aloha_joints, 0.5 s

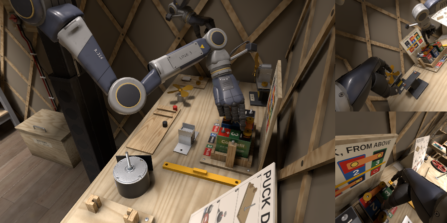R joints -2 44 -53 74 -7 -105 114, 556 -55 165, 24 10 -97, 40 -91 0, 50, tips 15 1 125, 15 88 125, 6 44 74, -10 40 66, -21 39 59. L joints 20 99 131 116 -59 -116 -164, 365 347 260, 48 -21 -85, -78 35 -52, 31, tips 15 -15 125, 15 -78 125, 6 -43 74, -10 -41 66, -22 -39 59. Torso joints 711. Base. Camera 579 -625 574, -34 75 -57, 92 38 -5
[0.354, 1.725, 2.283, 2.022, -1.033, -2.018, -2.861, 0.32, 0.015, -0.015, 0.125, 0.015, -0.078, 0.125, 0.006, -0.043, 0.074, -0.010, -0.041, 0.066, -0.022, -0.039, 0.059, -0.031, 0.761, -0.919, 1.293, -0.115, -1.841, 1.998, 0.52, 0.015, 0.001, 0.125, 0.015, 0.088, 0.125, 0.006, 0.044, 0.074, -0.010, 0.040, 0.066, -0.021, 0.039, 0.059, 0.711, 0.000, 0.000, 0.000]

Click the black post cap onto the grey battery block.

[0.353, 1.726, 2.284, 2.021, -1.031, -2.015, -2.859, 0.32, 0.015, -0.015, 0.125, 0.015, -0.078, 0.125, 0.006, -0.044, 0.074, -0.010, -0.041, 0.065, -0.021, -0.039, 0.059, 0.347, 0.297, -1.295, 1.867, -0.438, -1.683, 1.814, 0.32, 0.015, 0.014, 0.125, 0.015, 0.073, 0.125, 0.006, 0.044, 0.075, -0.010, 0.040, 0.065, -0.021, 0.039, 0.059, 0.711, 0.000, 0.000, 0.000]
